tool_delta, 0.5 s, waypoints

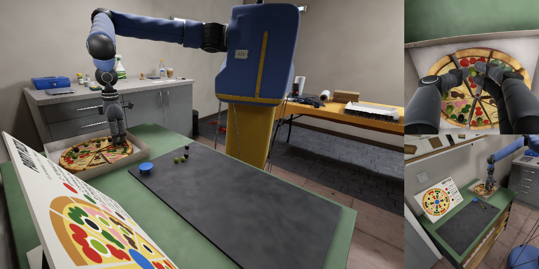R -356 357 730, -1 100 -1, 57 0 -82, 7, tips 0 -16 176, 15 14 178, -15 14 178. Base. Camera 394, 1 41 91, 100 -2 0

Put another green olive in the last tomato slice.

R500500501500500500509t500495500i500504500m500504500 B500500500
